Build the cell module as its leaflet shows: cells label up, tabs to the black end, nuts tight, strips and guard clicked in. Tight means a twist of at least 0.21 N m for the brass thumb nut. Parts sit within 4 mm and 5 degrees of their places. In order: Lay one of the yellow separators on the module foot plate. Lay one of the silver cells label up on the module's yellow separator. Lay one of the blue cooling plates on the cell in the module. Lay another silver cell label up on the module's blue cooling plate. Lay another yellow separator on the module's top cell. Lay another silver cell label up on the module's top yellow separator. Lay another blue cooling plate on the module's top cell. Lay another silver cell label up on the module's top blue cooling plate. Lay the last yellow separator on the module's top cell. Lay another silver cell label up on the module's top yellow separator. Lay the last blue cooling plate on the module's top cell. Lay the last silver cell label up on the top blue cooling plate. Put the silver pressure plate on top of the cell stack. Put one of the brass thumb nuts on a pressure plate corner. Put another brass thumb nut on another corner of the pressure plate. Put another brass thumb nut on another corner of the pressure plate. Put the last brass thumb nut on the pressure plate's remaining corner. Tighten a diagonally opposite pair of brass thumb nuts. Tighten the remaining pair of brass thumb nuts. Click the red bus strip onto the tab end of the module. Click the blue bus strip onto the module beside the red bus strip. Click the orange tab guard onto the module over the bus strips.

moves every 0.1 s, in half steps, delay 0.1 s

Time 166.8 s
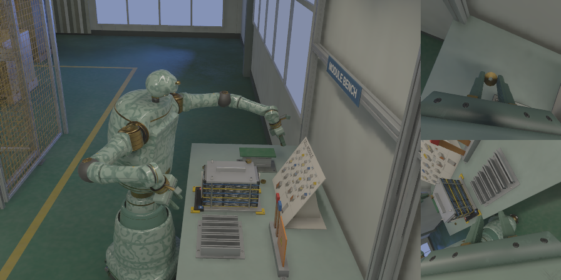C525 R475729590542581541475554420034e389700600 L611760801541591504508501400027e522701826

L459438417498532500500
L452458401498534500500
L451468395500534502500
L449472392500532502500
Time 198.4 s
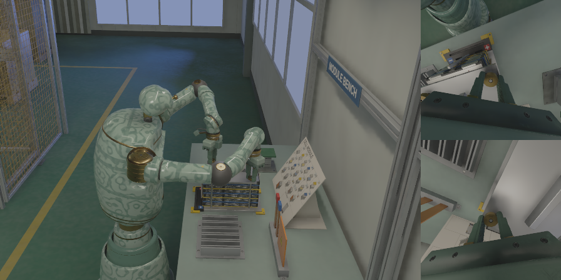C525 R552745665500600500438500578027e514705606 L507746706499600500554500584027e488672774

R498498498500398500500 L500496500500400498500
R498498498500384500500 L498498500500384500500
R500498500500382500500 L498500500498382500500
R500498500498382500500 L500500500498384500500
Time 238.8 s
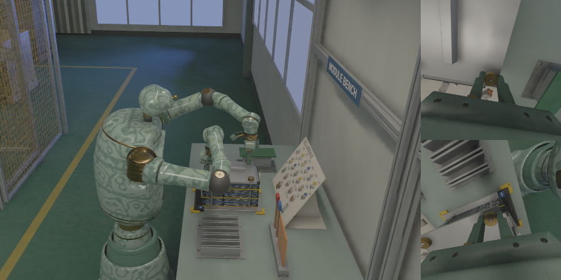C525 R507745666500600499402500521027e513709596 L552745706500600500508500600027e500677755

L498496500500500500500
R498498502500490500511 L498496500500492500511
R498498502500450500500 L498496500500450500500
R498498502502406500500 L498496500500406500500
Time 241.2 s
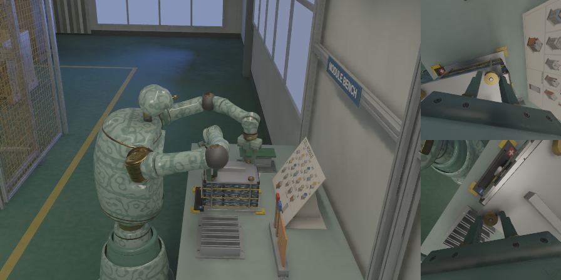C525 R507745666500600500540500592038e510678594 L552745706500600500596500473038e501686758

R498498500500384500500 L500500500500384500500
R498498500498382502500 L500498500498384500500
R500500500498382500500 L498498500498384500500
R500500502500392500500 L498500500500390500500
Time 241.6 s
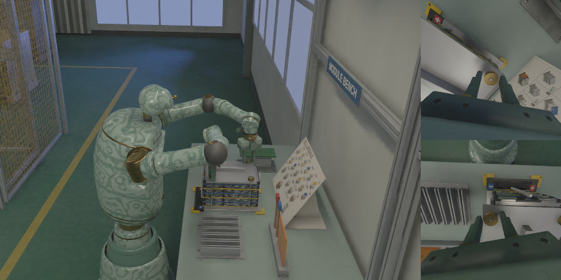C525 R507745666500600500453500588038e509674595 L552745706500600500581500558038e501689759

R498498500500434500500 L500500500500432500500
R498498498500478500500
L498498500500498500500
L498498500
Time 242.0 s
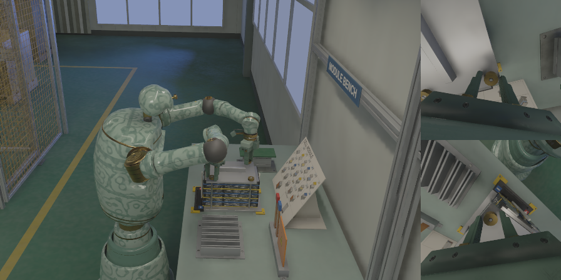C525 R507745666500600500421500562038e508673595 L552745706500600500551500586038e502690759

hold
hold
L500500500
L500502500
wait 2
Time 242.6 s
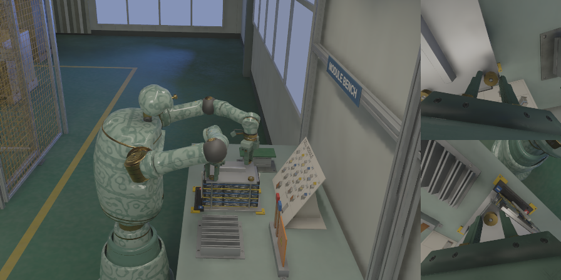C525 R507745666500600500422500562038e508673595 L552745706500600500551500586038e502690759

hold
R500500500500548500462 L498498500500550500462
R500500500500598500500 L498498500500600500500
R498498500500616500500 L498498500500616500500
R498498502500618500500 L498498498500616500500
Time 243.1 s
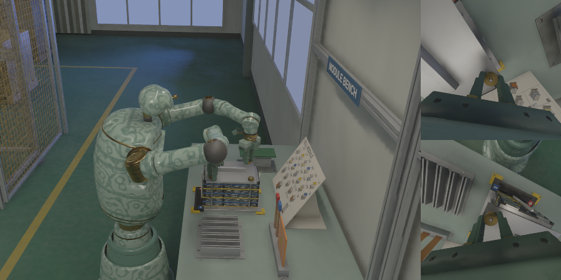C525 R507745666500600500459500591027e509675595 L552745706500600500585500552027e501688758

R498498502500618498500e506520496 L498498498500616500500
R498498502500618498500 L498498498500618500500
R498498502500618500500 L498498498500618500500
R498498502502616500500 L498498498500618498500
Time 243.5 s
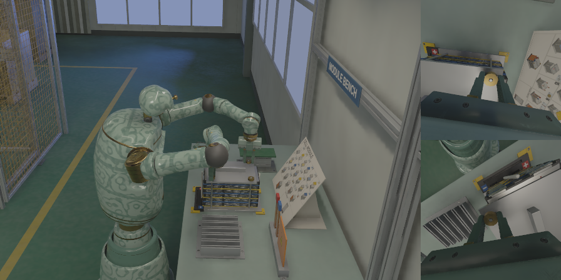C525 R507745666500600500546500589027e510679595 L552745706500600500594500466027e501685758

R498498502502616498500 L498498498500618498500
R498498502500616498500 L498498498500616498500
R498498502500618498500 L498498498500618498500
R498498502502618498500 L498498498500618500500
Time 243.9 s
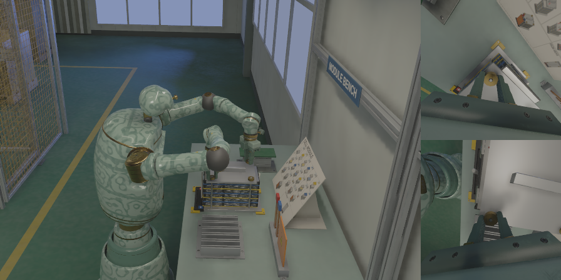C525 R507745666500600499598500519027e511683594 L552746706500600500532500405027e501683757

R498498502502616498500 L498498498500616500500
R498498502500616498500e506532502 L498498500500616498500
R498498502500616498500 L498498500500616498500
R498498502500618498500 L498498500500618498500
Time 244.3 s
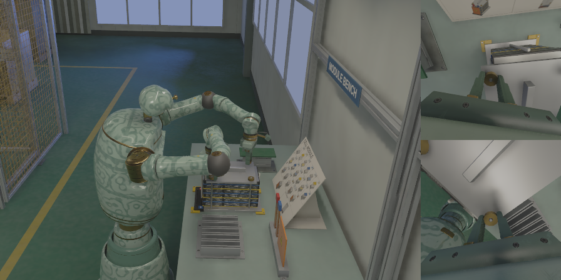C525 R507745666500600500576500436027e512689594 L552746706500600500447500416027e501681757

R498498502500618498500 L498498500500618498500
R498498502500616498500 L498496500500618498500
R498498502500616498500 L498496500500616498500
R498498502500618498500 L498496500500616498500
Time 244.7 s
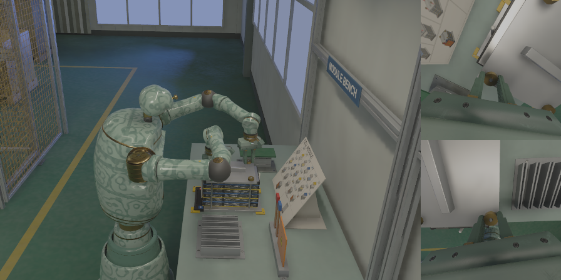C525 R507745666500600500498500400027e513695594 L552746706500600500401500489027e500680756

R498498500500618498500 L498496500500618498500
R498498500500616500500 L498496500500618498500
R498496500500618500500 L498496500500618498500
R498496500500618500500 L500496500500616498500
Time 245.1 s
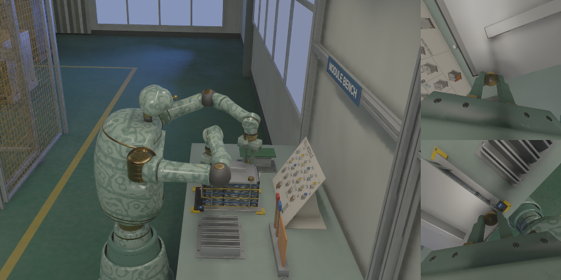C525 R507745666500600500420500440027e513701595 L552746706500600500430500571027e500678756

R498496502500618500500e499538508 L500496500500618498500
R498496502500608500500 L500496500500610498500
R498496502500566500500 L500496500500568498500
R498496502500522500500
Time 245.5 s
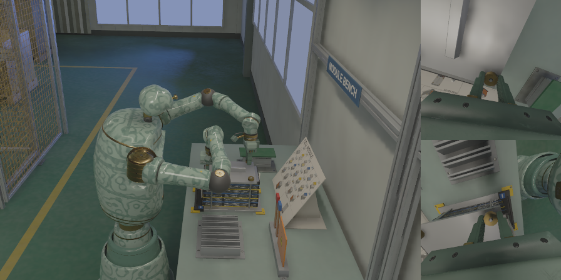C525 R507745666500600500402500517027e513708596 L552746706500600500504500600027e500678756

hold
hold
R498496500500450500511 L500496498500450500511
R498496500500400500500 L500496498500400500500
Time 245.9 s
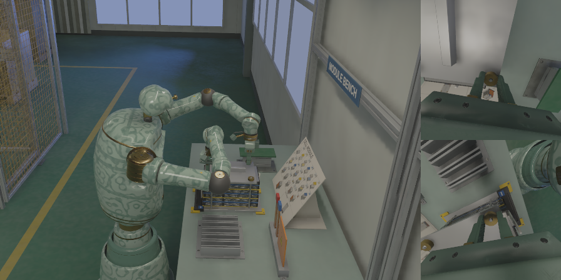C525 R507745666500600500401500517027e513707596 L552746706500600500503500600027e500678755

R498496500500382500500 L498496498500382498500
R498500500500382500500 L498500500500382498500
R498500500500382500500 L500500502500382500500
R500498500500384500500 L500498500498384500500
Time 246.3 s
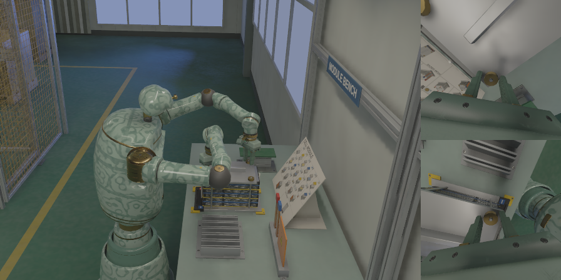C525 R507745666500600499425500434038e513699595 L552745706500600500425500566038e500679756

R500498500500384500500e498474496 L498498500498384500500
R498498500500384502500 L498500500500384500500
R498498500500384502500 L498500500500382500500
R500498500500384500500 L498498500500382500500
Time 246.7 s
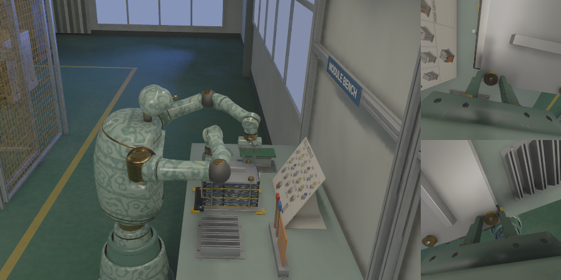C525 R507745666500600499504499400038e512692594 L552745706500600500402500483038e501680756

R500498500500382500500 L498498502500384500500
R498498500500384500500 L500498500500384500500
R498498500502384500500 L498500500500382500500
R498498500500382502500 L498500500500382500500
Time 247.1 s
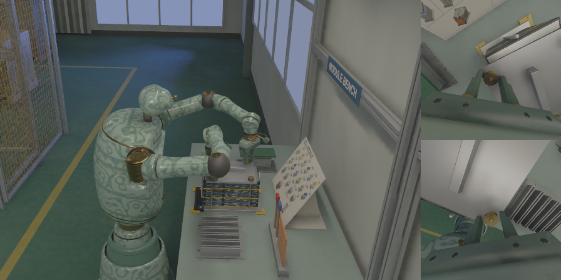C525 R507745666501600500581499441038e511686594 L552745706500600500452500412038e501682757

R500500500500382502500 L498498500500384500500
R500498500500382500500 L500498500500384500500e500502500
R500498500500384500500 L500500500500384500500
R498498500500384500500 L498498500500382500500
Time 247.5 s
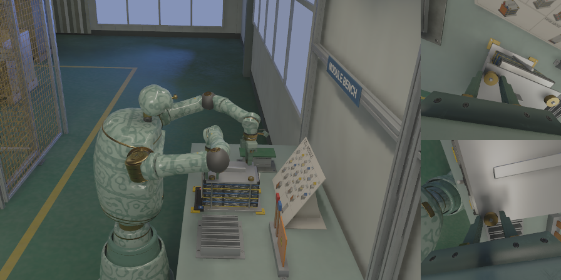C525 R507745666501600500596500527038e510681594 L552745706500600500539500408038e501683757

R498498500500384500500e498492500 L498498500500382500500
R498500500500384502500 L498498500500384500500
R500500500500384502500 L500500498500384500500
R500498500500382500500 L500498500500382500500
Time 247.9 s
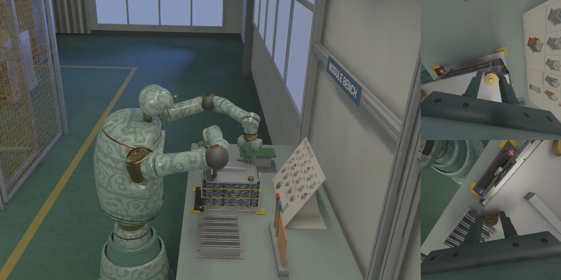C525 R507745666500600500540500592038e510678595 L552745706500600500596500473038e501685758

R498498500500382500500 L498498500500382500500
R498498500500382500500 L498500500500384500500
R500500500500384500500 L498500500500384500500
R498500500500392500500 L498500500500392500500
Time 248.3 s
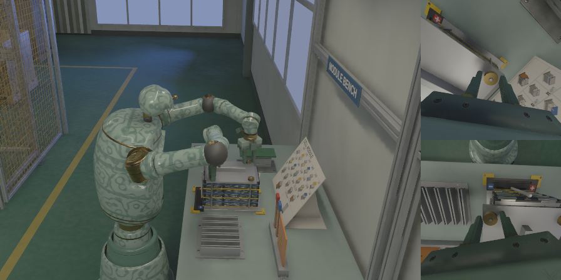C525 R507745666500600500453500588038e509675595 L552745706500600500582500558038e502688758

R498498500498432500500 L498498500500432500500
R498498500498478500500 L498498500500476500500
hold
hold
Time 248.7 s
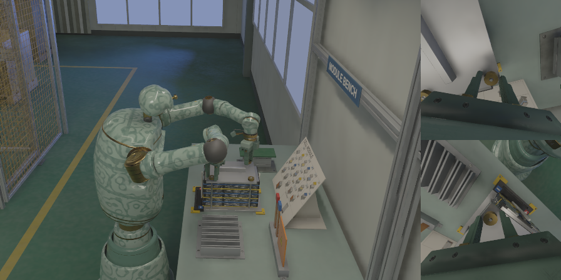C525 R507745666500600500421500562038e508673596 L552745706500600500550500586038e502689758

R500498500500550500462 L500500500500552500462
R500498500500600500500 L500500500500600500500
R498500500502616500500 L498498500500616500500
R498500500502618498500 L498498500500618500500
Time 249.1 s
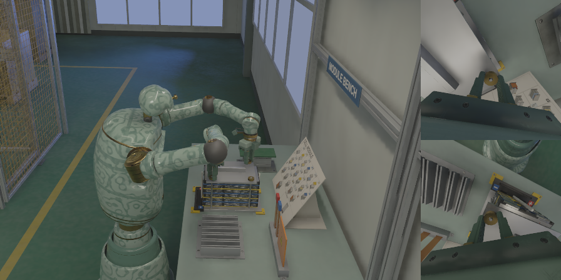C525 R507745666500600499459500591027e509675595 L552745706500600500585500553027e501687758

R498500500500618498500 L498498500500618500500
R498500502500616500500 L498498500500618500500
R498500502500616500500 L498498500500618500500
R498500502500618500500 L498498500500616500500
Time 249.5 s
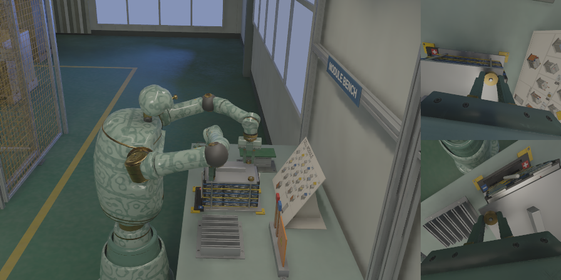C525 R507745666500600500546500589027e510678595 L552745706500600500594500466027e501685758

R498500502502616500500 L498498500500616500500
R498500502500618498500 L498498498500618500500
R498498502500618498500e506526498 L498498498500618500500
R498498502502616498500 L498498500500618498500
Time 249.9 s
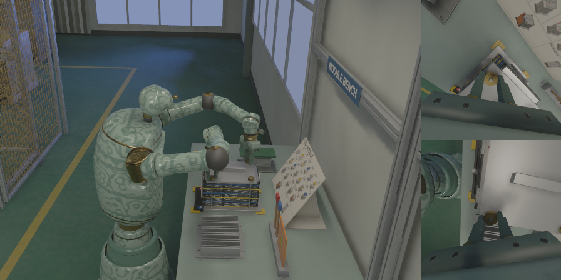C525 R507745665500600499598500519027e511683594 L552746706500600500532500405027e501683757

R498498504502616498500 L498498500500618498500
R498498504502618498500 L498498500500616498500
R500498502500618498500 L498498500500616498500
R500498502500618498500 L498496498500618500500
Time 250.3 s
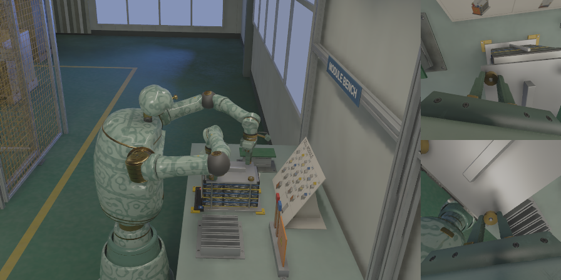C525 R507745666500600500576500435027e512688594 L552746706500600500446500416027e501681757

R500498502500616498500 L498496498500618500500
R500498502500618498500 L498496498500618498500
R500498502500618498500 L498496500500616498500
R500498502500616498500 L498496500500616498500
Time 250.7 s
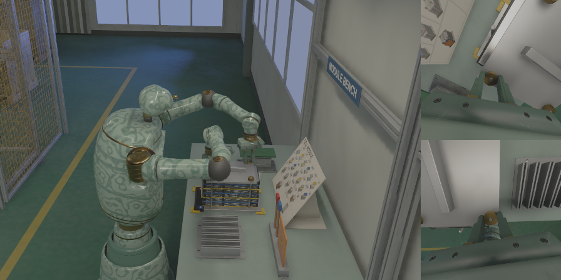C525 R507745666500600500497500400027e512694594 L552746706500600500401500489027e500679756

R500498500498616498500e503534508 L498496498500618498500
R500498500498618498500 L498496498500618498500
R500498500500618498500 L498496498500618498500
R498498500500616498500 L498496498500616498500
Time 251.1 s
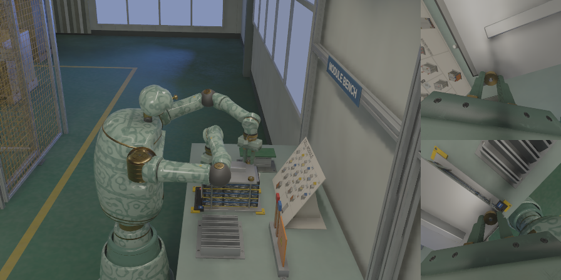C525 R507745666500600500420500440027e513701595 L552746706500600500430500571027e500678756

R498498500500616498500 L498496498500616498500
R498498500500608500500 L498496500500610500500
R498498500500568500500 L498496500500568500500
hold
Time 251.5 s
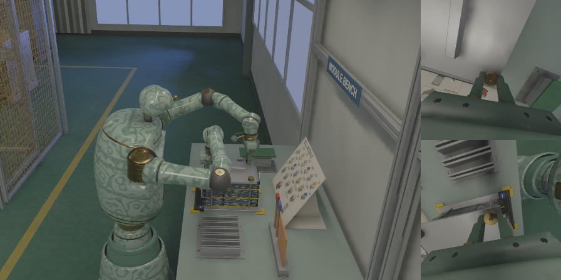C525 R507745666500600500401500517027e513707596 L552746706500600500504500600027e500678755

hold
R498498500500500500500
hold
hold
L498494498
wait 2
R498498500500450500511 L498494498500452500511
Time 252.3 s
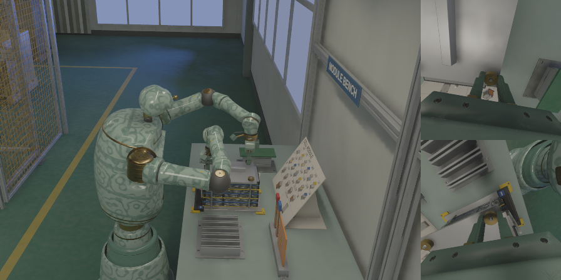C525 R507745666500600499402500521027e513707596 L552746706500600500508500600027e500678755

R498498500500400500500 L498494498500402500500
R498498500500384500500 L498496500500382500500
R498498500500384500500 L498500502500382500500
R498498500500382500500e498474496 L498500502500384500500
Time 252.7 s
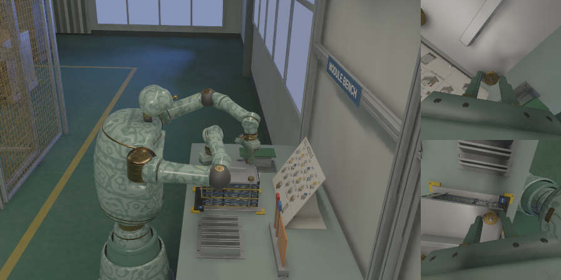C525 R507745666500600499418500443038e513700595 L552745706500600500432500574038e500678756

R500498500500382500500 L498498500500384500500
R500498500500384502500 L498498500500382500500
R498500500500384502500 L498500500500382500500
R500500500500384500500 L500500500500384498500
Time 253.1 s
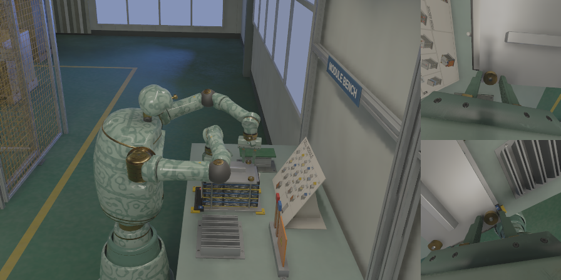C525 R507745666500600499493499400038e512693594 L552745706499600500400500493038e500679756

R500498498500384500500 L500498500500384498500
R498496500500384500500 L498498500498384500500
R498498500502382500500 L498498500498382500500
R498500500500382500500 L498498500500382500500
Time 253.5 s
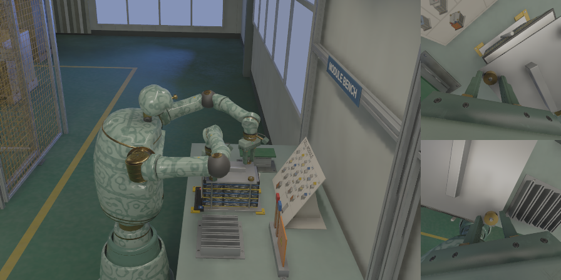C525 R507745666501600500574500432038e512687594 L552745706500600500443500418038e501681757

R500498500500384500500 L498500500500382500500
R500498500500384502500 L500500500500384500500
R500498500500382502500 L498498500500384500500
R498498500500382500500 L498498500500382500500
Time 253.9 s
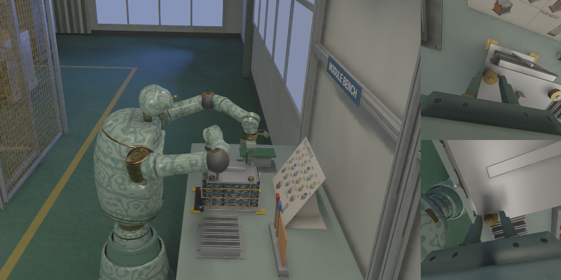C525 R507745666500600500599500515038e511682594 L552745706500600500528500404038e501683757

R498498500500384500500 L498498500500382500500e502502498
R498498500500384500500 L500500500500382500500
R500498500500384500500 L500500500500384500500
R500500500500382500500 L498500500500384500500
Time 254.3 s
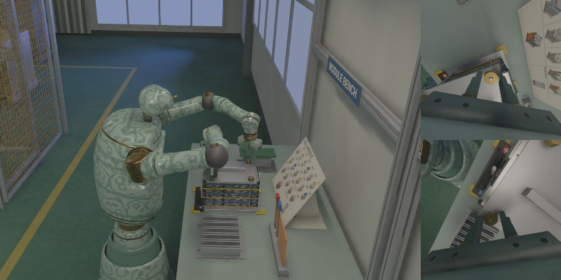C525 R507745666501600500550500587038e509677595 L552745706500600500593500462038e501684758

R498500500500382502500 L498498500500382500500
R498498500498384502500 L498498500500384500500
R500498500500384500500 L498498500498384500500
R498498500500382500500 L498500500498382500500
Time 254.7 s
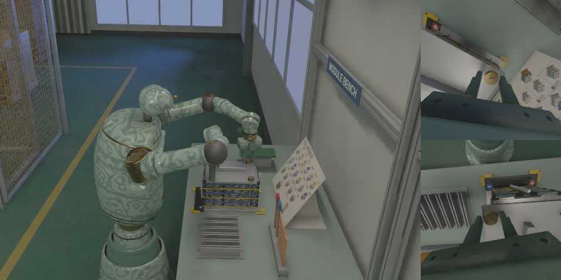C525 R507745666500600500463500593038e509674595 L552745706500600500587500549038e501687758

R498500500500392500500 L500500500500392500500
R498500500500434500500 L500498500500434500500
R500498500500476500500 L500498500500476500500
hold
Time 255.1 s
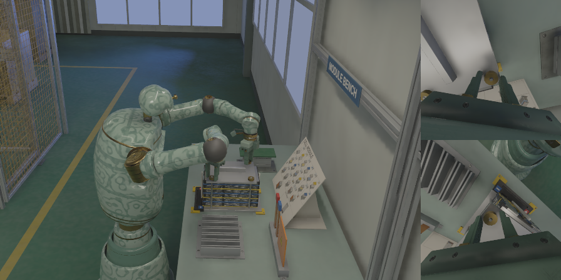C525 R507745666500600500421500562038e508673596 L552745706500600500551500586038e502689758

hold
hold
L498498500
R498500500500526500462 L498498500500526500462
R498500500500570500500 L498498500500570500500
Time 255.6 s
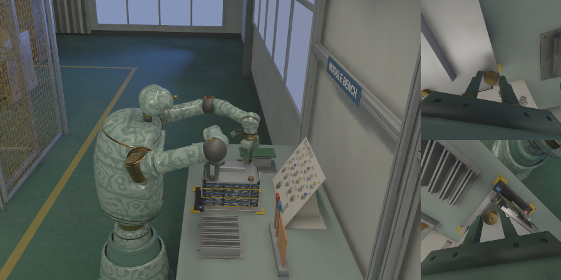C525 R507745666500600500426500568036e508673596 L552745706500600500557500582033e502688758

R498498500500600500500e504516494 L498498500500600500500
R498498500500610500500 L498498498500610500500
R498498500500610500500 L498498498500610500500
R498498502500610500500 L498498498500610500500
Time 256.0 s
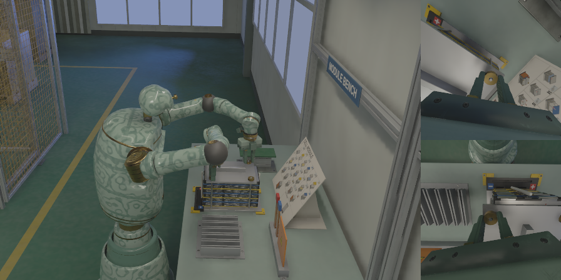C525 R507745666500600500497500600027e509676595 L552745706500600500599500516027e501686758

R498498502500610498500 L498498498500610500500
R498498502500610498500 L498498498500610500500
R498498502500610500500 L498498498500610498500
R498498502500608500500 L496498498500610498500
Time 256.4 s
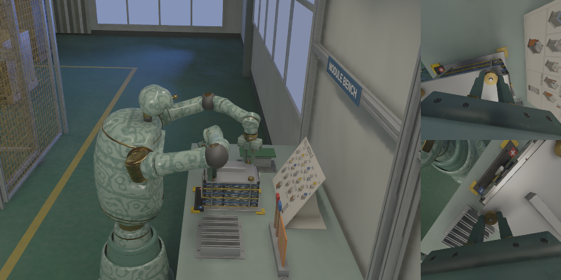C525 R507745666500600500573500568027e510679594 L552745706500600500578500437027e501684758

R498498502500608498500 L496498498500610500500
R498498502500610498500 L496498498500608500500
R498498502500610498500 L496498498500610500500
R498498502502610498500e506530500 L496498498500610500500
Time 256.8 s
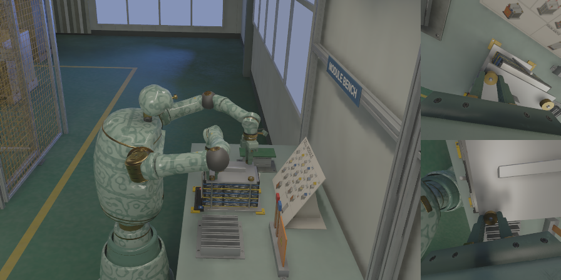C525 R507745665500600500600500492027e511683594 L552745706500600500505500400027e501682757

R498498502502610498500 L496498498500610500500
R500498502500610498500 L496498498500610500500
R500498502500610498500 L496498500500610500500
R500498502500610498500 L496498500500610498500
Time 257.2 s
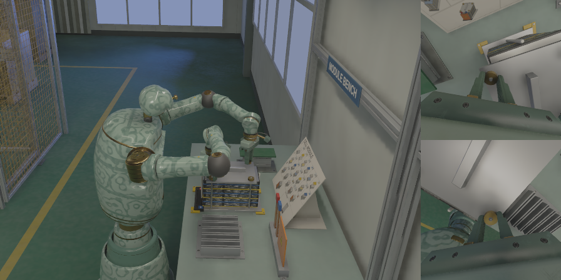C525 R507745666500600500561500421027e512688594 L552745706500600500429500429027e501680757

R500498502500610498500 L496498500500610498500
R500498502500610498500 L498498500502610500500
R500498502500612498500 L498498500502612500500
R500496502500612498500 L498498500500610500500
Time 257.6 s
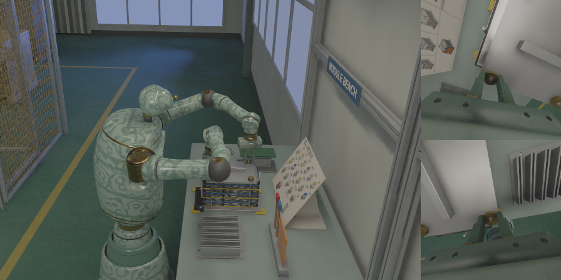C525 R507745666500600500482500402027e512694594 L552745706500600500400500505027e500679756

R500496500500612498500 L498496500500610500500
R500496500500610500500 L498496500500612500500
R500496500500610500500 L498496500500612500500
R498496500500612500500e499536508 L498496500500612498500
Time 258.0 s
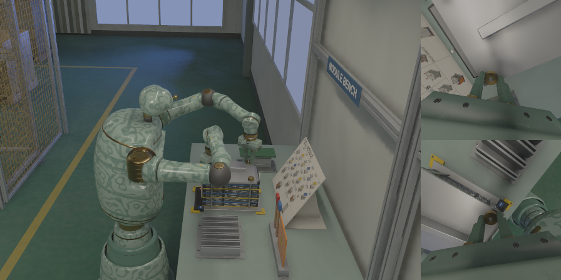C525 R507745666500600500415500448027e513700595 L552745706500600500437500578027e500678756

R498496500500588500500 L498496498500586498500
R498496500500542500500 L498496498500540500500
hold
hold
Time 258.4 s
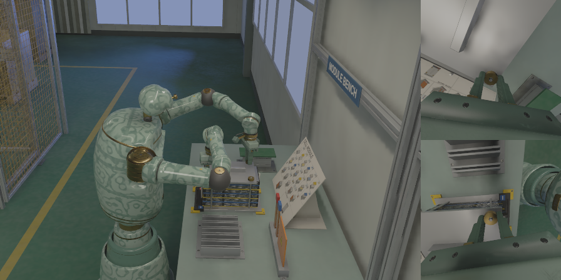C525 R507745666500600500401500485027e513704595 L552745706500600500471500596027e500677756

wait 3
R498494500
hold
hold
R496494500500540500500 L498496498500542500500
R496494500500576500500 L498496498500576498500
R496494500500556500500 L498496498500556498500
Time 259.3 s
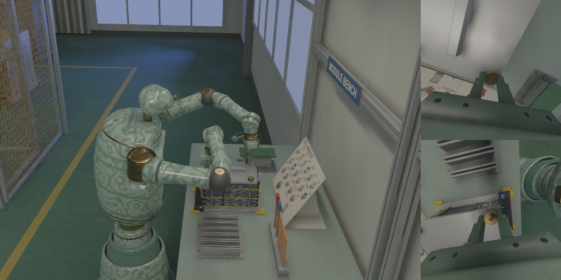C525 R507745666500600500401500512027e513706596 L552745706500600500499500600027e500677756

R496494500500520500500
R496494500500506500500
L498496498500502500500
hold
hold
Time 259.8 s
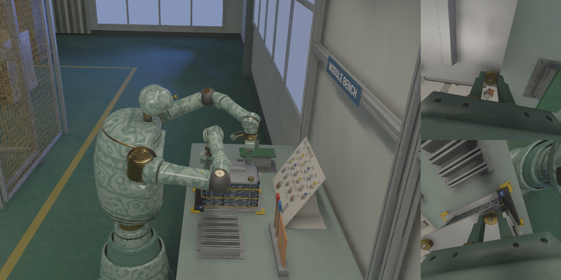C525 R507745666500600500402500521027e513707596 L552745706500600500508500600027e500677755

R496494500500452500511 L498496498500452498511
R496494500500402500500 L498496498500402500500
R496494500500386500500 L498496498500384500500
R500498498500384500500 L498500500500382500500
